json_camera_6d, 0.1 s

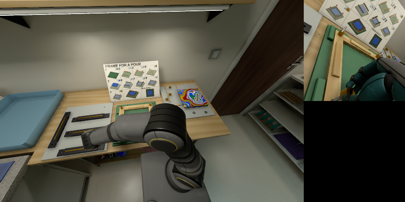R -201 184 596, -1 64 77, 37 -71 59, 10, tips 13 27 104, 18 50 105, 3 50 105. Base. Head -9 49. Camera 654, 0 -66 -75
{"arm": {"position": [-0.201, 0.184, 0.596], "rotation": [-0.928, -0.294, 0.228, 0.372, -0.714, 0.593], "gripper": 0.010, "thumb": [0.013, 0.027, 0.104], "index": [0.018, 0.050, 0.105], "middle": [0.003, 0.050, 0.105]}, "base": [0.000, 0.000, 0.000], "head": [-0.150, 0.850]}

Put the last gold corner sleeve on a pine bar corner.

{"arm": {"position": [-0.201, 0.198, 0.612], "rotation": [-0.928, -0.293, 0.228, 0.372, -0.714, 0.593], "gripper": 0.000, "thumb": [0.014, 0.036, 0.101], "index": [0.017, 0.046, 0.104], "middle": [0.004, 0.046, 0.103]}, "base": [0.000, 0.000, 0.000], "head": [-0.149, 0.848]}
